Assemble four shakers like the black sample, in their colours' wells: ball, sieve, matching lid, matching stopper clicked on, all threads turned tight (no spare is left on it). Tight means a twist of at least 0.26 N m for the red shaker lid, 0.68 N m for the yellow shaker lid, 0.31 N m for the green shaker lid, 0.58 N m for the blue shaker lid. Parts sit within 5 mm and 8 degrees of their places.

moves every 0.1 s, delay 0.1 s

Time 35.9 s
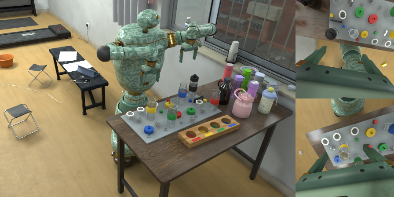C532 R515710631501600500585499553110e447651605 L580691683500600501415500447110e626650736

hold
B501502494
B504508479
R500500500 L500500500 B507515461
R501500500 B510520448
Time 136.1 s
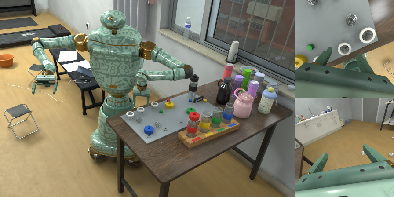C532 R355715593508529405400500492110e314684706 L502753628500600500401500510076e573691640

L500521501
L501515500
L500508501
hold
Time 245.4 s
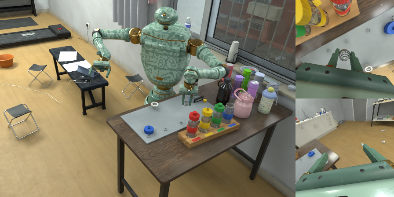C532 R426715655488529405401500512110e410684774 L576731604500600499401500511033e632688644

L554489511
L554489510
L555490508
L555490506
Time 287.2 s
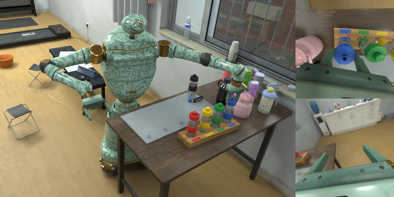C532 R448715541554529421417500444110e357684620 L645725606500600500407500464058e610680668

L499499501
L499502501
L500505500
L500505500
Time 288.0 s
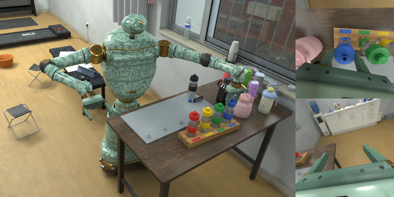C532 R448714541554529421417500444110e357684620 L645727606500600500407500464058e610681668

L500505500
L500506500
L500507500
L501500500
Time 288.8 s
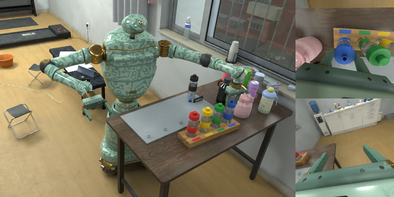C532 R448715541554529421417500444110e357684620 L645728606500600500407500464058e610681668

hold
L500500501500502500500
L499501501500510500500
L499501501500520500500
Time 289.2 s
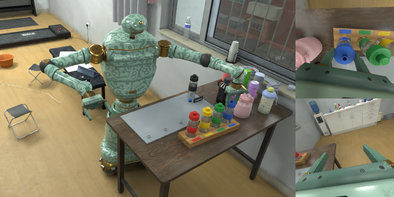C532 R448714541554529421417500444110e357684620 L645728606500600500406500467058e610682668

L500501500500530500500
L500501500500538500500
L500501500500542500500
L500501501500540500500
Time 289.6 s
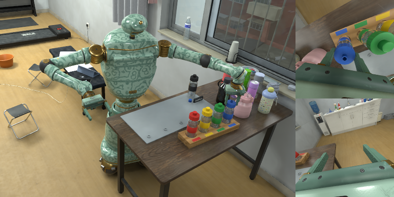C532 R448715541554529421417500444110e357684620 L645728606500600500401500511058e610683668

L500501500500526500500
L499501500500511500500
hold
hold
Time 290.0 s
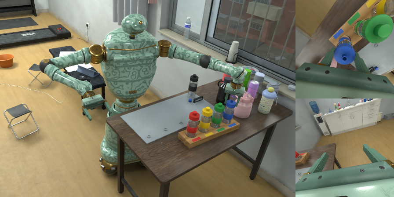C532 R448715541554529421417500444110e357684620 L645728606500600500409500541058e609683668

L500500500
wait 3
L500500500500500500522
hold
hold
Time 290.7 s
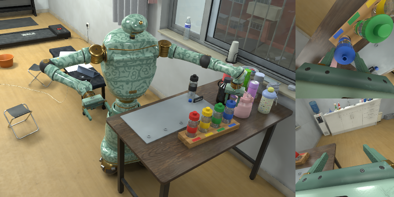C532 R448714541554529421417500444110e357684620 L645728606500600500409500541067e609683668

hold
L499499501
hold
hold
hold
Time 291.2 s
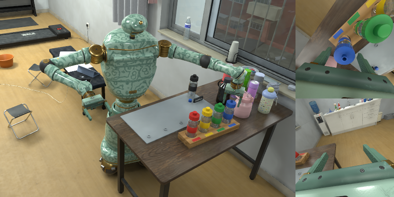C532 R448714541554529421417500444110e357684620 L645728606500600500409500541080e610684668

L499487501
L497474504500499500500
L488468514501492500500
L478472526503486500500
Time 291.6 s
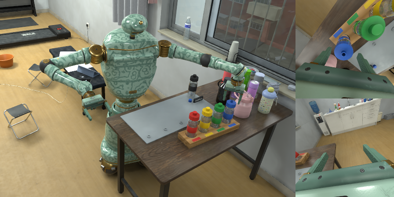C532 R448715541554529421417500444110e357684620 L644722607500600500408500540080e610681668

L470484536504482500500
L466496540505480501500
L465507543505480502500
L466514543505480502500
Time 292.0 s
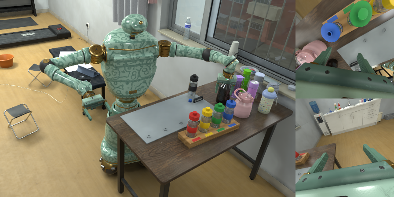C532 R448714541554529421417500444110e357684620 L631717621500600505401500514080e615678684

L469520542505480502500
L471525541506480502500
L472527540506480502500
L472528540505480502500
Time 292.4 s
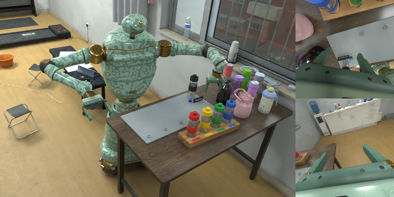C532 R448715541554529421417500444110e357684620 L617727640496599512402499483080e616678705

L473527540505480502500
L472528541505480501500
L473529540504480501500
L474532538504482501500
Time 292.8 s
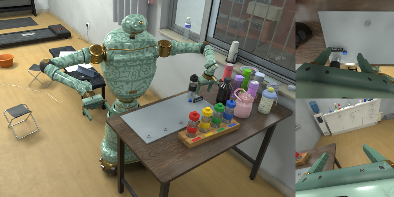C532 R448714541554529421417500444110e357684620 L607737654492598516409500459080e615678715

L477535535503489501500
L479539532
L484535527
L488529520
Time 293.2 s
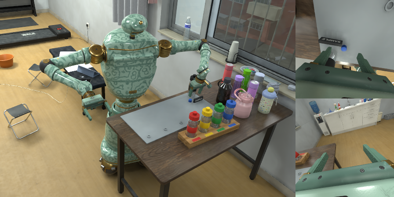C532 R448715541554529421417500444110e357684620 L597752668489598518415501447080e612677725

L494516511
hold
hold
hold
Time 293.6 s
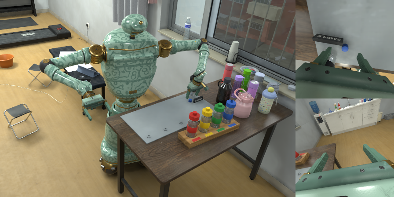C532 R448714541554529421417500444110e357684620 L595757672489598518415500447080e612676728

L500501500500500500460
L499503501
L498505502
L498505502
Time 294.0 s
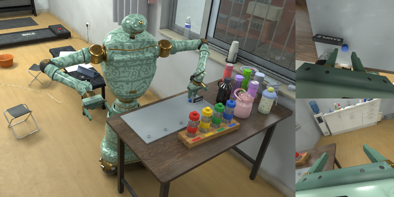C532 R448715541554529421417500444110e357684620 L595758672489598518415500447040e612676728

L499506502
L500506502
L499506502
L499505501
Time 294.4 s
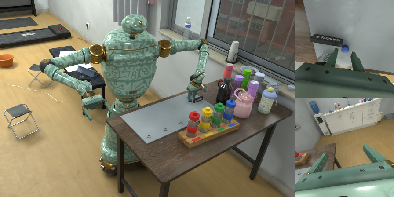C532 R448715541554529421417500444110e357684620 L594761673489598518415500447040e612676727

L499505501
L499505501
L499505501
L499506501
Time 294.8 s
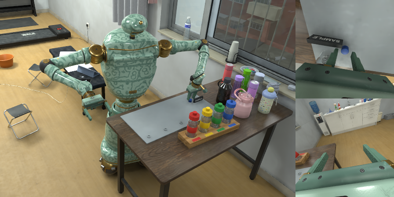C532 R448714541554529421417500444110e357684620 L594763673489598518415500447040e612677727

L499506502
L500505502
L500505501
L500505501
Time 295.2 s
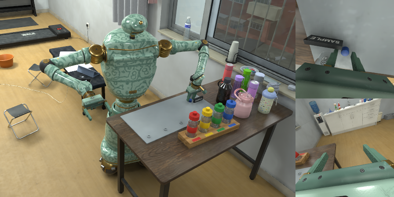C532 R448714541554529421417500444110e357684620 L594765674489598518415500447040e612677726

L499504501
L499502501
hold
hold
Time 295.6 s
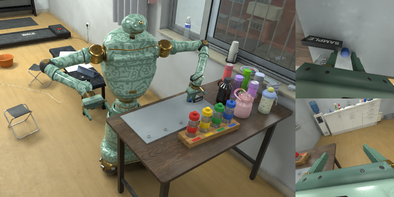C532 R448714541554529421417500444110e357684620 L593767674489598518415500447040e612678725

L500500500500500500460
hold
hold
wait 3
L500486498
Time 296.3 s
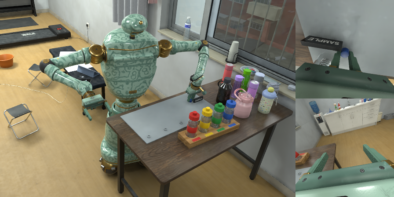C532 R448714541554529421417500444110e357684620 L593767674489598518415500447024e612678725

L500472495
L501460489
L502455482
L505451476500502500500
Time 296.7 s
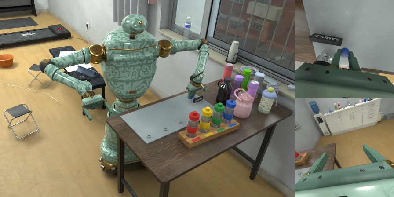C532 R448714541554529421417500444110e357684620 L593758672489598517415500447024e612676727

L508453472500505500500
L513456469500509500500
L518459467500513500500
L525465466501515500500
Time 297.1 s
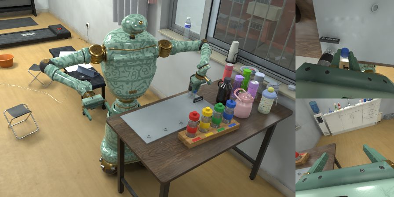C532 R448714541554529421417500444110e357684620 L597738661491598518412500453024e614677721

L531471464501515500500e507501463
L534474463500514500500e504500462
L535473463499514499500e502498461
L534475465500515499500e500496461
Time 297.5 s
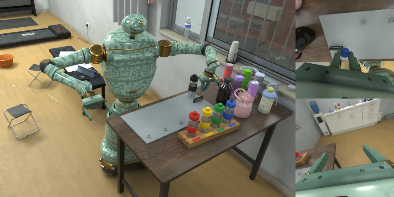C532 R448714541554529421417500444110e357683620 L610726646493598520404499472024e616678707

L535475464500515499500e499489458
L535476463499515499500e496484460
L535476462499515499500e493481457
L536480460499515499500e488482453
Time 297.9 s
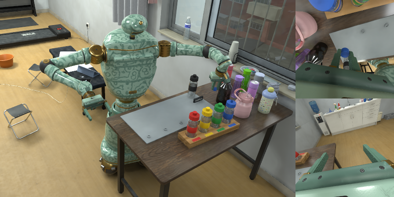C532 R448715541554530421417500444110e357684620 L624716632497598521400499492024e616675690

L535489459499514498500e484492448
L532496459499512498500
L528502464499510498500
L520510474500507498500
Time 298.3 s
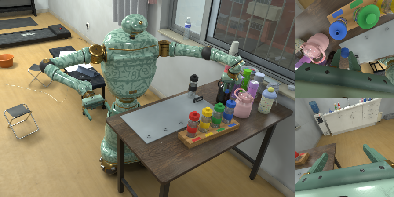C532 R448714541554529421417500444110e357684620 L639711615501598521401498511024e610670668

L512517484
L506515492
hold
hold
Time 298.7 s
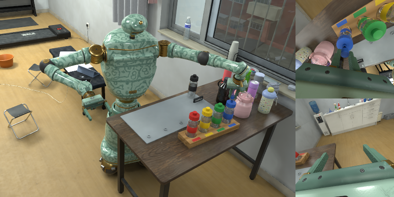C532 R448715541554529421417500444110e357684620 L645716607504598521402500517024e601672654

hold
L500500500
L500501500
L500503500
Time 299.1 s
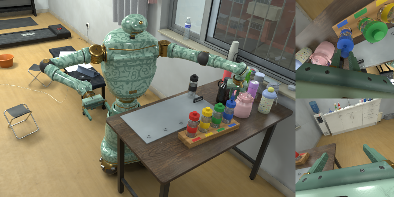C532 R448715541554529421417500444110e357684620 L645716607504598521402500517024e601672654

L500504500
L500505500
L500505500
L500505501
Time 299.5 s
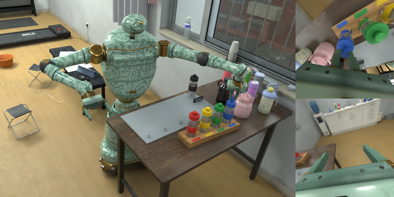C532 R448715541554529421417500444110e357684620 L645718607504598521402500517024e601673654

L500505501
L500505501
L500505500
L500505500
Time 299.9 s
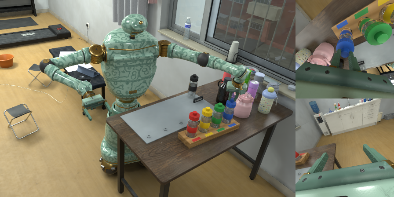C532 R448715541554529421417500444110e357684620 L646721607504598521402500517024e602674654

L500505500
L500505501
L500505501
L500508500
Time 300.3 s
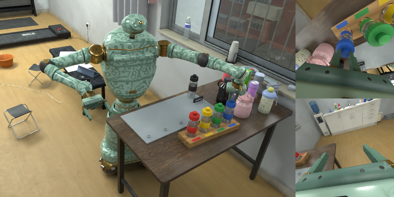C532 R448714541554529421417500444110e357684620 L645722607504598521402501517024e602675654

L500510500
L500512500
L501513500500500501500
L501501499500500500500
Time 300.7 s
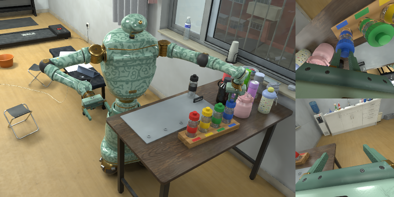C532 R448714542554529421417500444110e357684620 L645723607505598520402501517024e602675654

L501501500500500501500
hold
hold
hold
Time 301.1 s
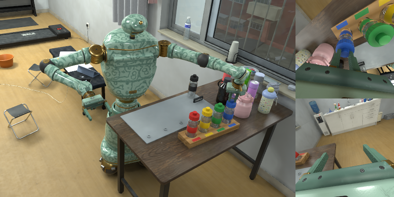C532 R448715541554529421417500444110e357684620 L646722607504598520402500517024e602675654

L500501500500500500500
L500500500
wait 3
L500500501500500500524
hold
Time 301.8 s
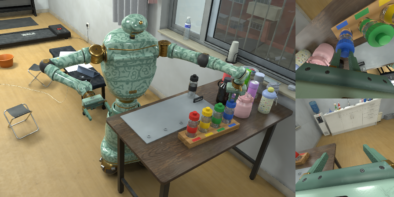C532 R448714541554529421417500444110e357684620 L646722607504598520402500517024e602675654

hold
hold
hold
hold
R512503504500499500472 L499487500500497500537
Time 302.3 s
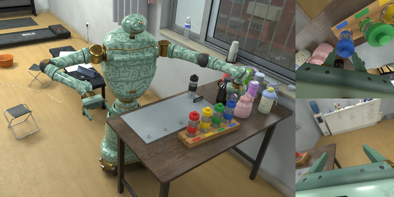C532 R448714541554529421417500444110e357684620 L646723607504598520402500517048e602675654

R525507507500498500500 L496474500500492500500
R536510510499498499500 L487464494500484501500
R541511512499497499500 L476464488500477501500
R544511513499497499500 L462473480500472500500
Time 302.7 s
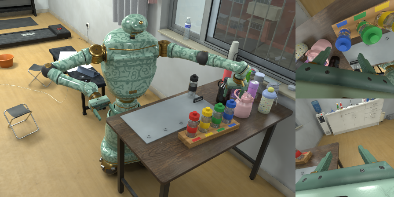C532 R459718544556528422419500442082e361688615 L642712605500598520400499501085e599670651

R544512513499497499500 L454487476501471500500
R545511513499497499500 L451497474501471500500
R544512513499497500500 L448499472500470501500
R544512513499497500500 L448499473500470501500
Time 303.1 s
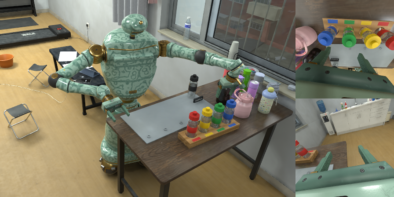C532 R478723550560527424421500438082e372699605 L624707594493598519408501461085e595666647

R544511513499497499500e536522483 L448499473500471501500
R544511513499497499500 L448500472500471501500
R544512513500497499500 L448500471500470501500
R544512514500496499500 L449500471500470501500
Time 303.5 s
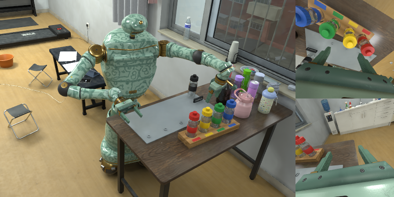C532 R496728555563525427424500435082e388709598 L603707582485598515432501426085e591665643

R545512514499496499500 L449502472499471501500
R544511513499497500500 L455510475499472501500
R544511513499497500500 L464520479499474499500
R544511513499497499500 L480526486497479489500
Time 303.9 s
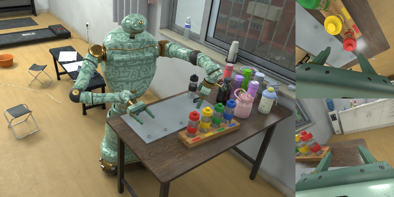C532 R515733560567524430427500431082e404717596 L583709571481598507468501405085e585665638

R544512513499497499500 L494525492495485480500e509500507
R544512514499497499500 L501515497495492484500e508496507
R544512514499497499500
R544511513500496499500
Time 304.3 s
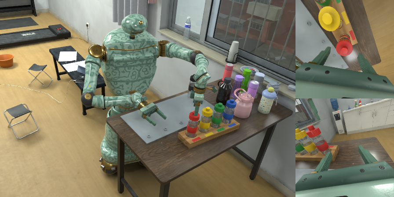C532 R534738566570522432430500428082e421723596 L581718568500600500486500401085e586666639

R544512513500496499500e540502505
R544512513499497500500
R544511513499497500500
R543512513
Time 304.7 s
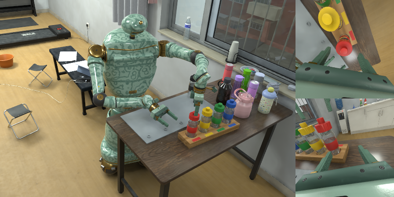C532 R553743571573521435433499425082e438725599 L581718568500600500486500401085e587665639

R540511512500498499500
R533509510
R524507507
R513504504
